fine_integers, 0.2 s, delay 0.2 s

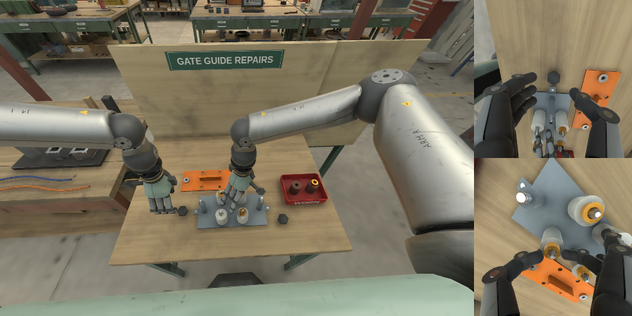R 456 -40 920, 0 1 -100, -71 71 1, 26, tips 0 -23 129, 23 82 143, 0 20 130, -23 81 144. L 416 216 971, -1 1 -100, 100 -1 -1, 53, tips 0 36 145, 23 -34 147, 0 -35 147, -23 -35 147. Base. Camera 133 -3 1522, 64 -4 -77, -6 -100 0
45575,-4044,91958,12036,-28997,-122,2558,0,-2323,12882,2303,8203,14335,0,2005,13029,-2303,8063,14404,41604,21575,97068,-22267,-22028,-4,5341,0,3636,14509,2303,-3431,14682,0,-3475,14690,-2303,-3452,14690,0,0,0

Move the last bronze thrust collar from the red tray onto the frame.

46134,-9363,96693,14325,-27949,-101,3803,0,-2874,12888,2303,10115,13045,0,2658,13028,-2303,10042,13082,41566,21644,97072,-22270,-22033,-8,5434,0,3694,14490,2303,-3453,14684,0,-3452,14686,-2303,-3454,14693,-16,11,2
